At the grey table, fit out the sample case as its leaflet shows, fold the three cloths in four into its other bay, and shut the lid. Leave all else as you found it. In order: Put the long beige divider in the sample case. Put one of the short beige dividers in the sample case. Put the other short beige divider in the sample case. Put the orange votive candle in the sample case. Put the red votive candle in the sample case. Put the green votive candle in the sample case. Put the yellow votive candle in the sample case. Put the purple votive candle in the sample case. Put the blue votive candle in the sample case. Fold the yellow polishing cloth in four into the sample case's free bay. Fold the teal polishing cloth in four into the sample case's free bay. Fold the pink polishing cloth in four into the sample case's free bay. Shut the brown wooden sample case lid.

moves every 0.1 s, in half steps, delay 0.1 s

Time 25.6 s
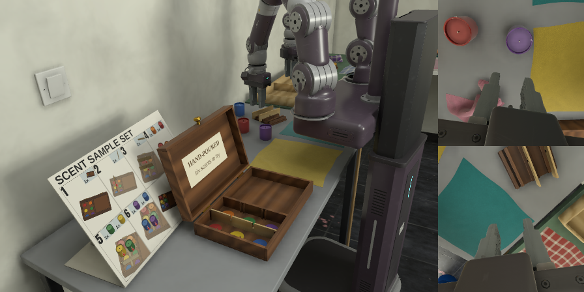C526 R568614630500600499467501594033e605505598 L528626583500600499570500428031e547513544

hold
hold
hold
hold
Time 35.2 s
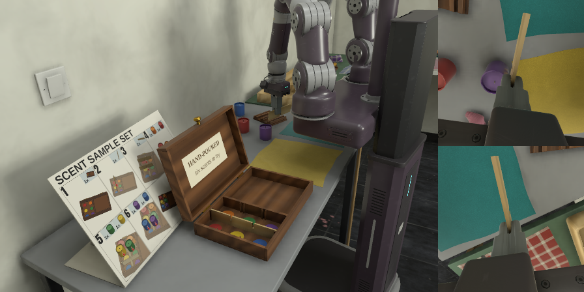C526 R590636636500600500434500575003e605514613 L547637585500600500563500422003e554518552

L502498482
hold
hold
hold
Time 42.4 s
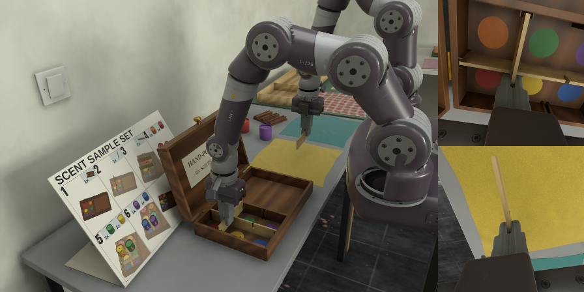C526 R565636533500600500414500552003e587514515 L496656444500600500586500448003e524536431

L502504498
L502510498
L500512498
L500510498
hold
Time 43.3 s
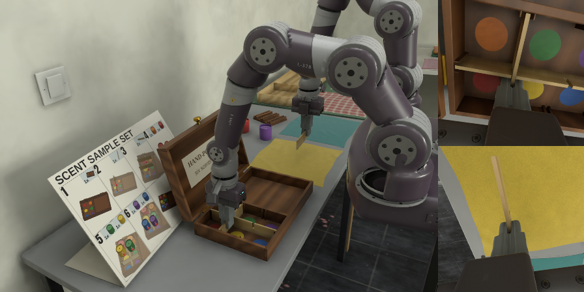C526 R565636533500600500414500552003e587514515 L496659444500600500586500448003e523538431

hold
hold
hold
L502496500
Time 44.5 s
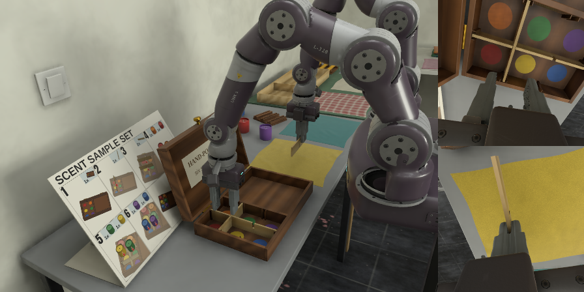C526 R558636520500600501414500552003e583514509 L495641439499600500592501460039e530526425

R449502405 L493476456500464498500
R447502405 L493484458498464500505
R449502405 L492490459498466500500
R449502405 L492494461498466500505
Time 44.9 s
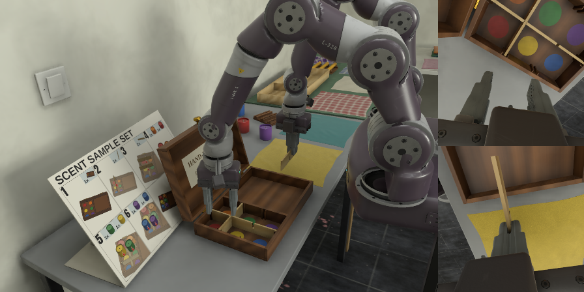C526 R546637499501600502414500552003e574516495 L492637429500600500599500489049e531522418

R447502405 L493494464500464500500
R449502405 L493494464500464500505
R448502407 L493494464500466500500
R448502407 L493494464500466500504
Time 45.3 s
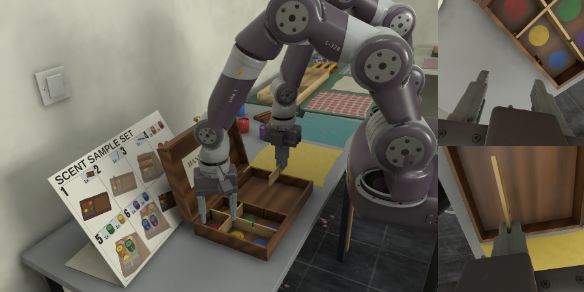C526 R536638482500600502414500552003e570518486 L491636422500600500599500511059e531521414

R448502407 L493492464498464500500
R448502407 L493492464498464500505
R450502407 L493494466500466500500
R452502412 L493494466500468500503
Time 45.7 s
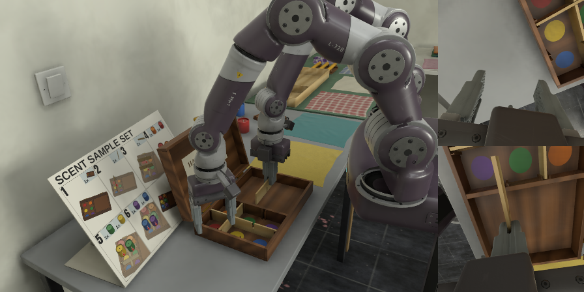C526 R525639462500600501414500552003e565524475 L489635414501600500593499536068e530521410

R456504421 L495494468500470500500
R463512435 L496494472498472502500
R478524458 L496494479498478502500
R490536479498500502500 L498494483500482500504
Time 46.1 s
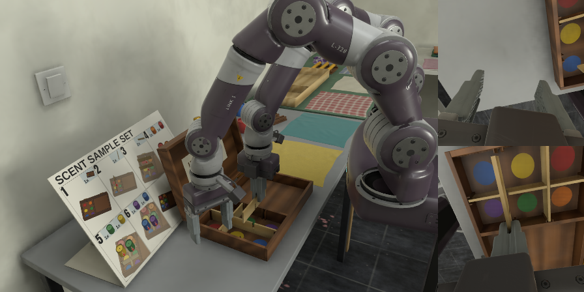C526 R517641447500600501414500552003e560531466 L488634408500600500583500556071e530521407

R497534493 L499496487500486500500
R500524500 L500496492500490500500
R503512503
L502498498
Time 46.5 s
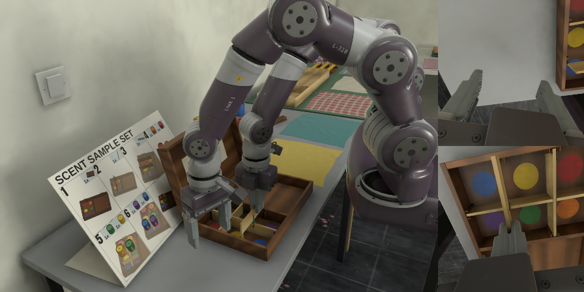C526 R516648446500600500414500552003e557536464 L487634405500600500578500563075e530521405

hold
R502498500 L502498500
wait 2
R503498503 L503498503
L503496505
hold
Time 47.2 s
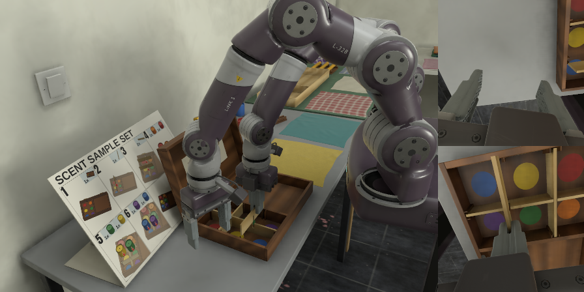C526 R516648446500600500414500552003e557536464 L487634405500600500578500563075e530521405

R502498502
hold
hold
R503502503
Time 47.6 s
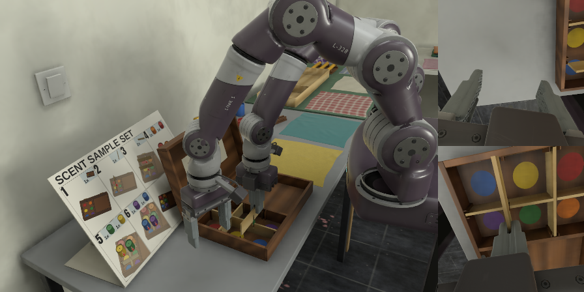C526 R516648446500600500414500552003e557536464 L487633405500600500578500563075e530521405

R505504503500502500500
R505504503
R504502501
R504504501
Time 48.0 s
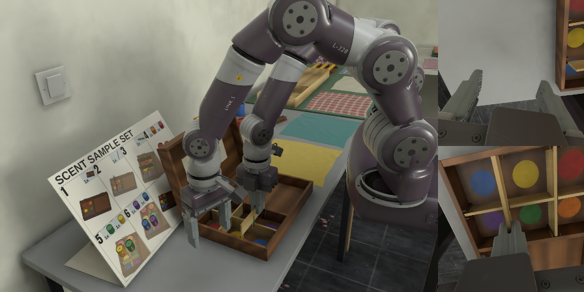C526 R516649446500600500415500552003e557537464 L487633405500600500578500563075e530521405

R502506500
R502508502
R502510502
R502512500
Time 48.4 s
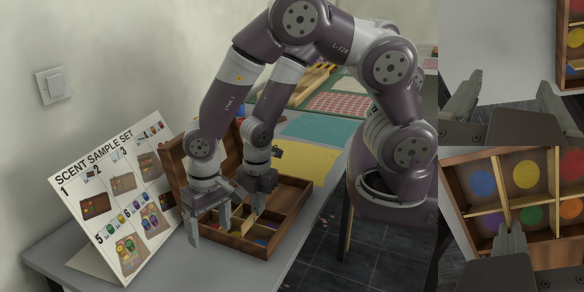C526 R516650446500600501415500552003e556538464 L487633405500600500578500563075e530521405

R502510500
R502504500
R502500500
hold
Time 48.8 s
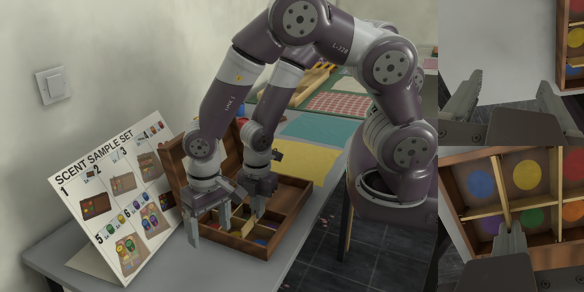C526 R516653446500600501415500552003e555539463 L487633405500600500578500563075e530521405

hold
R502504500
R502508500
R502510500
R504510501
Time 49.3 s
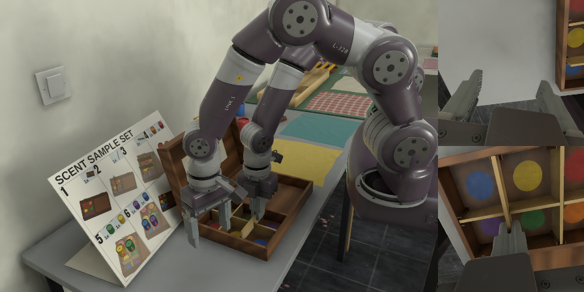C526 R516654446500600501415500552003e555541463 L487633405500600500578500563075e530521405

R504510501
R502508500
R502506500
hold
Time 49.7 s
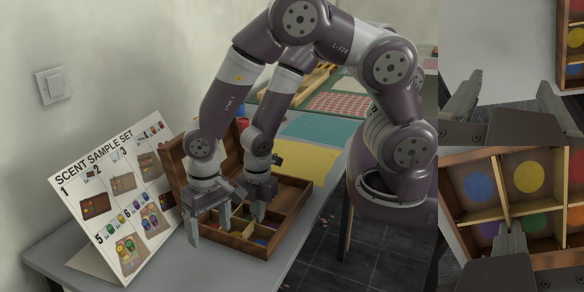C526 R516656446500600501415500552003e554542463 L487633405500600500578500563075e530521405

hold
hold
R502502500
R502508500
R502512500
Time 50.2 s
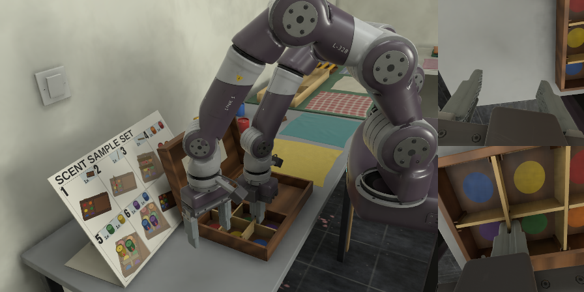C526 R516657446500600501415500552003e554542463 L487633405500600500578500563075e530521405

R502510500
hold
hold
R504500501500500502523
hold
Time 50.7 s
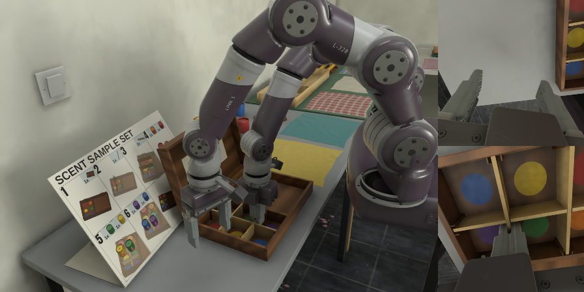C526 R516659446500600501415500552003e553544462 L487633405500600500578500563075e530521405

hold
hold
R502496502
R502484502
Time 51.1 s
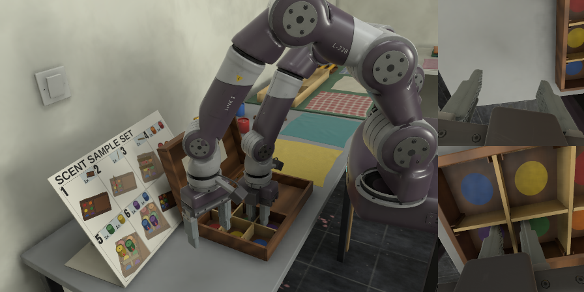C526 R517659446499600501415499552026e553544462 L487633405500600500578500563075e530521405

R502470502
R503448503500502500500
R509432508500504500508
R517424526500510500500
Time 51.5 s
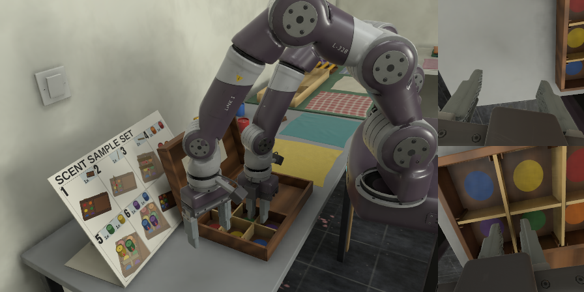C526 R517651446499600500415499553026e557536464 L487633405500600500578500563075e530521405

R529426547498520498508 L505498503
R537438565498528500500 L515498516500498500500
R543456577498532502503 L526498530
R541474583497534503500 L541496548500496500500
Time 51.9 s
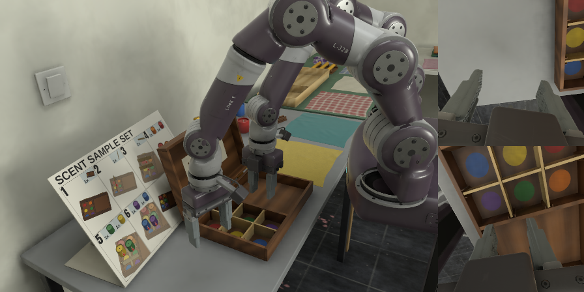C526 R521639455499600499422500563042e563526471 L488634406501600500577499563075e530520405

R539486584495536505504 L554496561500496500500
R537492586495536505500 L564494573500496500500
R535494585496534507503 L569494578500496500500
R535494585496534507500 L571496581500496500500
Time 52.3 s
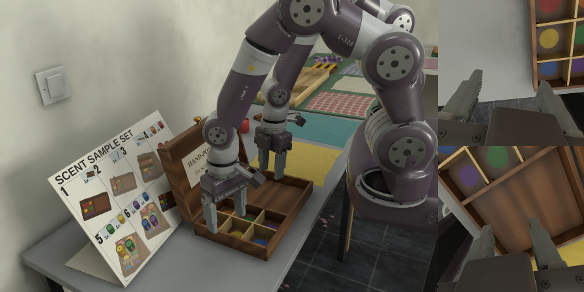C526 R530635474494600496443500582052e571518484 L499633420500600500576500566075e538516414

R535494583496536507504 L571496581502496498500
R535492585496536507500 L571496581502494498500
R535494585498536508503 L571496581
R535494585498536508500 L573496581500496498500
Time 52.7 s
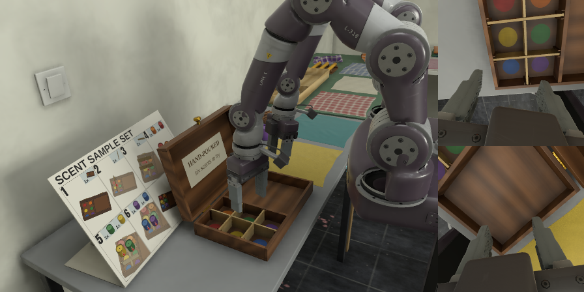C526 R535633489488599495462500593056e576515491 L512632435500600499573501568075e544515421

R535494585500534508504 L573496581502496498500
R534494587500534508500 L571494579502494498500
R535494583500534508500 L569494576
R531494576501532506500 L562496571502496498500
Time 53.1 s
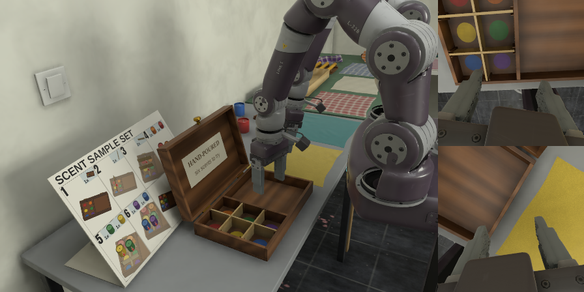C526 R543632509480598497489501599063e587514501 L527631454499600499571501571075e554514431

R526496567503528507504 L556496563502496498500
R523498556503524505500 L546496553
R520496547503520505500 L538498543502498498500
R515496536502514502500 L530498533
